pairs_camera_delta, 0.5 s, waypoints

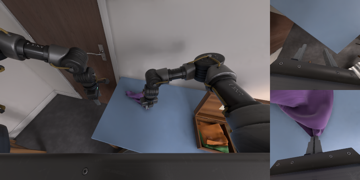R 91 129 677, 0 62 78, 97 -20 16, 3. L -235 58 585, 0 62 78, 17 77 -61, 57. Base. Head 0 52. Camera 647, 0 -62 -78

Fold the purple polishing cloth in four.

R: position x=+2 y=+27 z=-21 rotation rx=+0.0 ry=-3.1 rz=-3.9 grip=-1 | L: position x=+0 y=+0 z=+0 | base forward=+0 left=+0 turn_left=+0.0 | head pan=+0.1 tilt=+0.0
